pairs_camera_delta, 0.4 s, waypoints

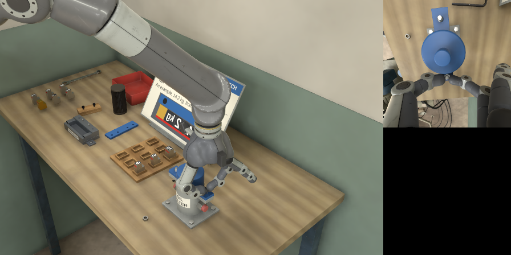R 35 155 1057, 0 83 56, 84 -30 45, 6, tips 0 -16 158, 30 115 165, 0 13 160, -30 119 162. Base. Camera 818, 0 -83 -56

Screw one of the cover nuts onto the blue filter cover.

position x=+0 y=+0 z=-1 rotation rx=+0.0 ry=+20.2 rz=+13.8 grip=-1 thumb thumb_x=+0 thumb_y=-1 thumb_z=+0 index index_x=+0 index_y=+2 index_z=-2 middle middle_x=+0 middle_y=+1 middle_z=+0 ring ring_x=+0 ring_y=+1 ring_z=-1 | base forward=+0 left=+0 turn_left=+0.0
